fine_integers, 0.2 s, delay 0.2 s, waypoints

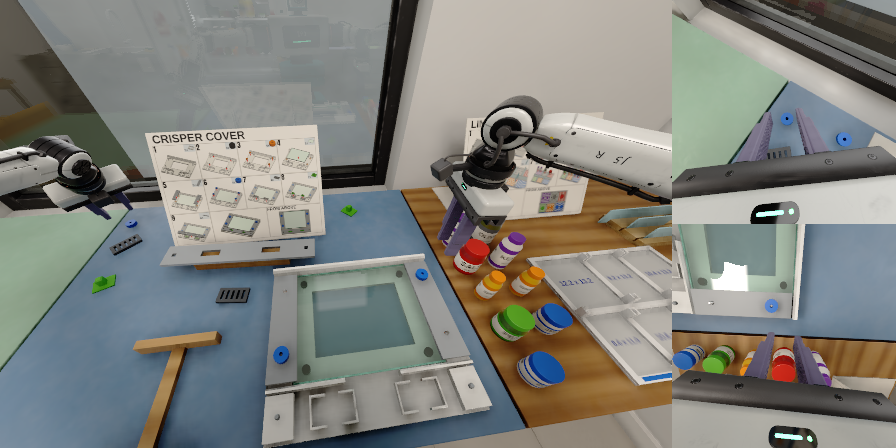R 480 -240 113, 0 -1 -100, 100 4 0, 34. L 615 633 74, 36 44 -82, 76 -65 -1, 42. Base. Camera 151 2 495, 71 2 -71, 2 -100 0
48037,-24028,11296,21715,22670,-114,3381,61467,63282,7449,-25249,-11569,-7812,4174,0,0,0

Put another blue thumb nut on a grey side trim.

47978,-24085,11266,21763,22627,-109,3381,62301,64162,6910,-25309,-11437,-7919,4174,5,-6,1
